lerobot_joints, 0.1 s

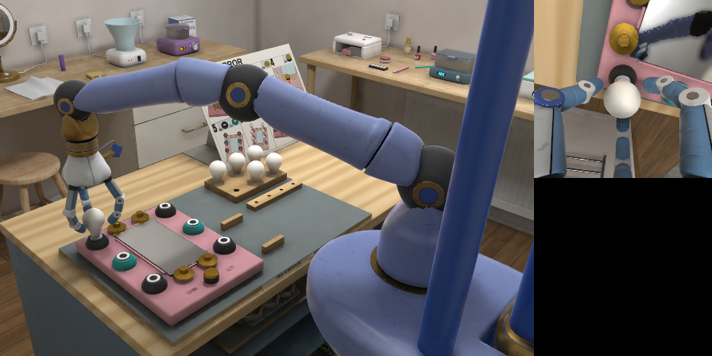R joints -23 66 16 39 -14 77 -135, 602 303 104, 0 0 -100, -98 22 0, 54, tips 0 -35 147, 30 17 146, -30 17 146. Torso joints 572. Base. Camera -315 753 696, 61 -64 -46, -72 -69 1
{"j1.pos": -22.9, "j2.pos": 66.4, "j3.pos": 15.8, "j4.pos": 39.4, "j5.pos": -14.1, "j6.pos": 76.7, "j7.pos": -134.6, "grip.pos": 38, "thumb_x.pos": 0.0, "thumb_y.pos": -34.9, "thumb_z.pos": 146.7, "index_x.pos": 30.1, "index_y.pos": 17.1, "index_z.pos": 146.4, "middle_x.pos": -30.3, "middle_y.pos": 17.1, "middle_z.pos": 146.5, "t1.pos": 572.1, "forward.pos": 0.0, "left.pos": 0.0, "turn_left.pos": 0.0}

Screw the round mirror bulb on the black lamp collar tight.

{"j1.pos": -21.7, "j2.pos": 66.6, "j3.pos": 19.8, "j4.pos": 39.6, "j5.pos": -18.0, "j6.pos": 76.9, "j7.pos": -156.7, "grip.pos": 38, "thumb_x.pos": 0.0, "thumb_y.pos": -34.9, "thumb_z.pos": 146.6, "index_x.pos": 30.4, "index_y.pos": 17.5, "index_z.pos": 146.3, "middle_x.pos": -30.8, "middle_y.pos": 17.9, "middle_z.pos": 146.4, "t1.pos": 572.1, "forward.pos": 0.1, "left.pos": 0.1, "turn_left.pos": 0.0}
